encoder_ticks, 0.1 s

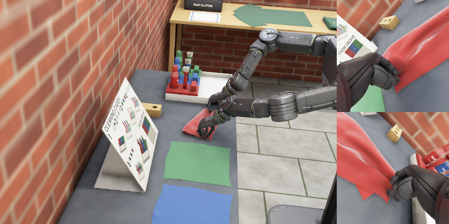R joints 86 31 -119 92 40 -56 98, 586 -142 12, 2 0 -100, 98 -18 2, 6, tips 14 30 103, 19 50 104, 5 47 103, -8 33 50, -18 33 45. L joints 81 25 -112 80 45 -44 73, 617 81 12, 2 -1 -100, -99 17 -2, 3, tips 14 -30 103, 19 -45 104, 5 -46 104, -8 -34 49, -18 -33 45. Torso joints 762. Base. Camera 637 1603 996, 9 -86 -50, -99 -13 4
3028,2400,695,3095,2499,1407,3168,6,14,30,103,19,50,104,5,47,103,-8,33,50,-18,33,45,2975,2332,777,2962,2557,1547,2884,3,14,-30,103,19,-45,104,5,-46,104,-8,-34,49,-18,-33,45,762,0,0,2048

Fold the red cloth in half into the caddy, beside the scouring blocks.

3025,2398,694,3091,2501,1410,3167,9,13,27,104,20,49,105,5,46,104,-8,35,50,-18,34,45,2971,2330,775,2957,2558,1549,2882,6,13,-26,104,19,-45,105,5,-46,104,-8,-35,50,-18,-34,46,761,0,0,2048
